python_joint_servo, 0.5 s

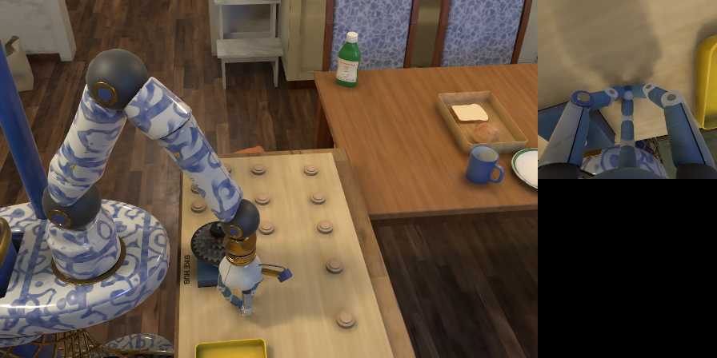R joints 19 21 -2 128 1 31 118, 389 -126 31, 0 -1 -100, -77 -64 0, 12, tips 0 -13 146, 14 8 146, -11 6 146. Torso joints 528. Base. Camera 353 -826 995, 9 75 -66, 99 -11 1
arm.servo_j([0.327, 0.362, -0.041, 2.238, 0.020, 0.538, 2.061])
arm.gripper.move(0.012)
arm.move_thumb(0.000, -0.013, 0.146)
arm.move_index(0.014, 0.008, 0.146)
arm.move_middle(-0.011, 0.006, 0.146)
torso.move(0.528)
base.move(0.000, 0.000, 0.000)

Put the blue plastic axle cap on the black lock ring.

arm.servo_j([0.336, 0.183, 0.006, 2.225, -0.007, 0.726, 1.877])
arm.gripper.move(0.000)
arm.move_thumb(0.000, 0.001, 0.138)
arm.move_index(-0.005, -0.003, 0.134)
arm.move_middle(0.008, -0.004, 0.133)
